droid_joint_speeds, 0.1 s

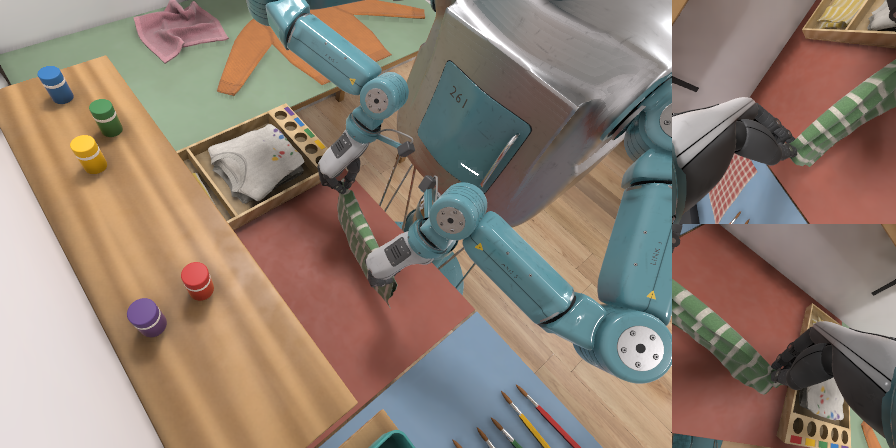R joints 88 31 -106 135 51 -93 123, 328 -100 177, -23 7 -97, 94 -25 -24, 0, tips 15 38 125, 22 51 126, 4 51 126. L joints 59 37 -71 126 43 -92 63, 384 106 176, -23 6 -97, -94 25 24, 0, tips 16 -40 125, 23 -51 126, 5 -49 124. Torso joints 351. Base. Camera 715 248 866, -39 -35 -85, -79 61 11

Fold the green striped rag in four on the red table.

[0.00, 0.01, -0.14, -0.17, 0.06, 0.29, -0.08, 1.00, 0.000, 0.000, 0.000, 0.000, 0.000, 0.000, 0.000, 0.000, 0.000, -0.03, -0.09, -0.09, -0.20, 0.01, 0.00, -0.07, 1.00, 0.000, 0.000, 0.000, 0.000, 0.000, 0.000, 0.000, 0.000, 0.000, 0.000, 0.000, 0.000, 0.00]
